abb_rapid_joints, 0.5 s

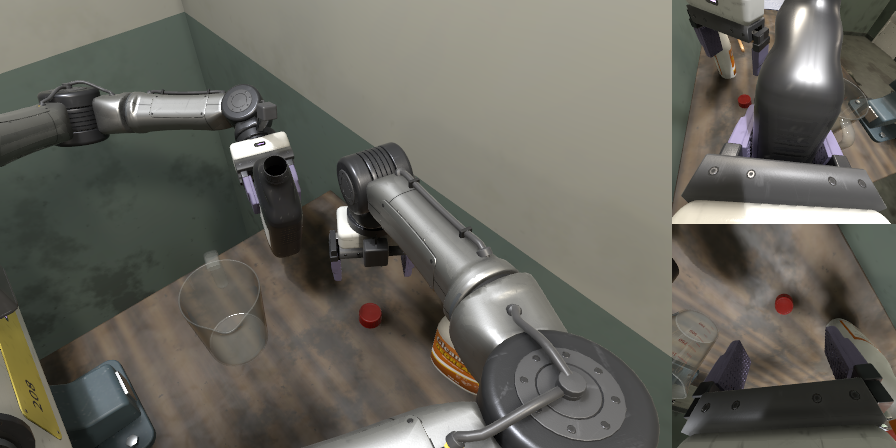R joints 90 28 -99 103 88 -81 -159, 500 -81 157, 0 0 -100, 81 -59 0, 92. L joints 53 46 -62 102 131 -64 106, 456 103 187, -31 -89 -33, -95 33 0, 57. Torso joints 427. Camera 219 -380 708, 39 54 -75, 78 -63 -4
T_ROB_R: MoveAbsJ [90.3,28.0,-99.3,102.7,88.2,-80.9,-159.2], vmax, fine, tool0;
T_ROB_R: g_MoveTo 91.9;
T_ROB_L: MoveAbsJ [53.5,45.9,-62.0,102.1,131.5,-63.9,106.1], vmax, fine, tool0;
T_ROB_L: g_MoveTo 56.8;
Set_torso [426.6];

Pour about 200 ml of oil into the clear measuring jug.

T_ROB_R: MoveAbsJ [91.0,28.0,-98.8,102.6,89.0,-81.7,-159.3], vmax, fine, tool0;
T_ROB_L: MoveAbsJ [63.0,46.4,-65.6,105.6,125.8,-77.4,109.3], vmax, fine, tool0;
T_ROB_L: g_MoveTo 47.9;
